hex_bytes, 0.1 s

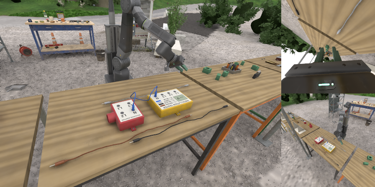R 325 351 848, 78 60 18, -56 54 63, 28. Base. Camera 506, 3 56 83, 100 -6 0

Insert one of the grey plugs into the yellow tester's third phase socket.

7DE8118857B38078DFBFA800800800
